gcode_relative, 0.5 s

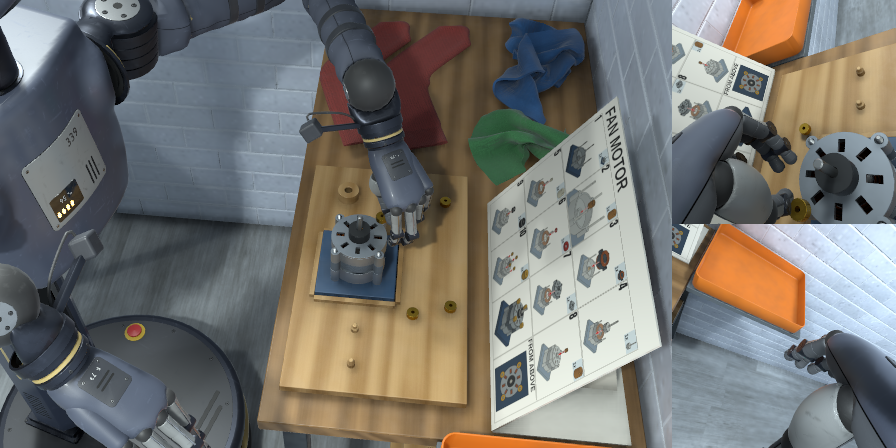R 407 -270 276, 0 0 -100, 100 0 0, 96, tips 15 -12 123, 21 106 124, 4 106 125, -13 107 122, -28 104 102. L 509 205 114, 1 1 -100, -76 65 0, 19, tips 5 -34 122, 23 -67 125, 7 -67 125, -10 -41 66, -22 -39 60. Camera 721 -523 1049, -24 58 -78, 92 38 0

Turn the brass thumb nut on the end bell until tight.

T1 G91 G1 X-0.6 Y-0.4 Z0.0
T2 G91 G1 X-7.1 Y18.7 Z0.2 A0.0 B0.0 C0.0 S32.4
T2 M100 (thumb) 5.1 8.9 1.6
